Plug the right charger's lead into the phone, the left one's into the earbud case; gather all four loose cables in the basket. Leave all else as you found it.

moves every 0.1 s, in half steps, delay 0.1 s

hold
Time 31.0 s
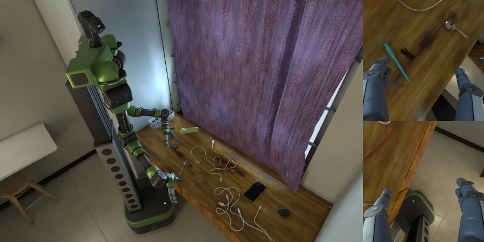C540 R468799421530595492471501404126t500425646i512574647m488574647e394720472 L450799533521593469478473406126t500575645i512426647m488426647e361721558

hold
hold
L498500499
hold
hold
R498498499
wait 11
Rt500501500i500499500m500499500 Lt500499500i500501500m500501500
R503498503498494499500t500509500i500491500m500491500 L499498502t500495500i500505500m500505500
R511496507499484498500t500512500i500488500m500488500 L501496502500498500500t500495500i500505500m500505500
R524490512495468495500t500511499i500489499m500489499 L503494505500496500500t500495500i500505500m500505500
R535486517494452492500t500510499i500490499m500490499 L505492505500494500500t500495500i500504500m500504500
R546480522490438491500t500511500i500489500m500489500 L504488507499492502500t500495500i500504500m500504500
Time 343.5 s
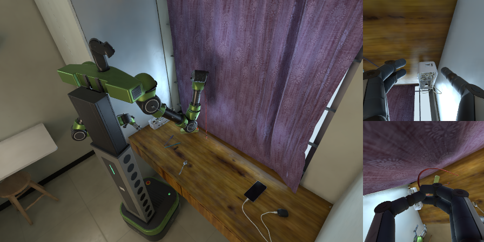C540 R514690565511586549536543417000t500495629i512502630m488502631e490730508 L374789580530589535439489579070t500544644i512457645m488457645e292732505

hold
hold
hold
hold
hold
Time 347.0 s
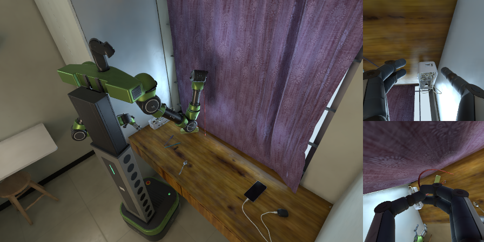C540 R512689566510586550537543418000t500495629i512502630m488502631e489730508 L374789580530589535439489579070t500544644i512457645m488457645e292732505

R454488533505486497500
R444486541507484498500
R435484549507480496500
R425484559505476495500
R416484567506472493500
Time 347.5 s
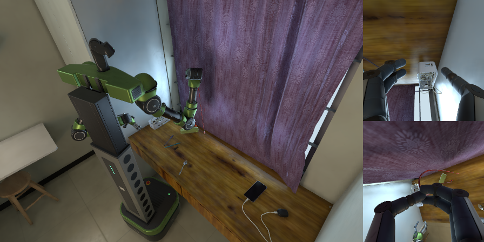C540 R502687575506584554547545424000t500495629i512502630m488502631e486730514 L374789580530589535439489579070t500544644i512457645m488457645e292732505

R406482574506466493500
R398480581506462491500
R388480586509458490500
R382482593509456488500
R380482594512454485500
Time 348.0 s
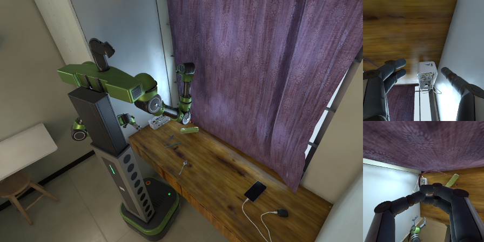C540 R482684592497582558567544440000t500495629i512502630m488502631e479727525 L374789580530589535439489579070t500544644i512457645m488457645e292732505

R379482596515452481500
R379486596516450479500
R380488594519450476500
R383490591521450475500
R386492588523452475500
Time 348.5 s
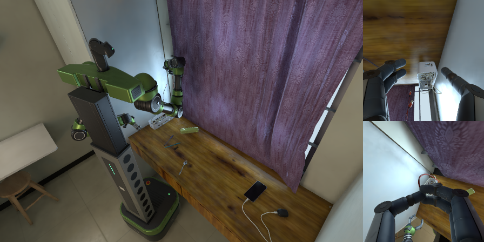C540 R457681612488577563589537472000t500495629i512502630m488501630e467723538 L374789580530589535439489579070t500544644i512457645m488457645e292732505

R394494582523456475500
R403496576523460475500
R414496566523466475500
R423496558523470477500
R433498549522476479500
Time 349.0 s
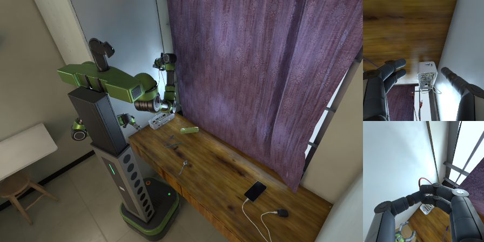C540 R437680630482569570598521504000t500495629i512502630m488501630e455719547 L374789580530589535439489579070t500544644i512457645m488457645e292732505

R444498541522480481500
R454500531519484484500
R464498526514486487500
R475498516511490490500
R485498510
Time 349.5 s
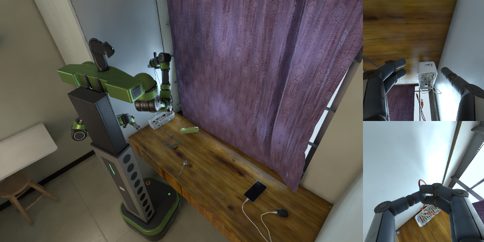C540 R426680638480563576598507519000t500495629i512502630m488501630e448717549 L374789580530589535439490579070t500544644i512457645m488457645e292732505

hold
R498498499502498499500
hold
hold
hold
